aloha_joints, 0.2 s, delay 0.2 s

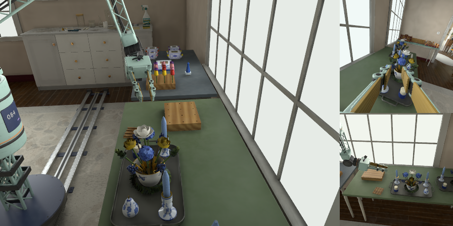R joints -17 56 110 -80 73 162, 790 -103 240, 20 -93 -33, -97 -22 4, 37. Torso joints 158. Base. Camera 848 -1096 689, 4 88 -48, 100 -6 -3
[-0.294, 0.973, 1.912, -1.402, 1.272, 2.832, 0.21, 0.158, 0.000, 0.000, 0.000]

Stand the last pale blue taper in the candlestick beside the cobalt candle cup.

[-0.307, 0.864, 2.035, -1.422, 1.250, 2.887, 0.21, 0.158, 0.000, 0.000, 0.000]
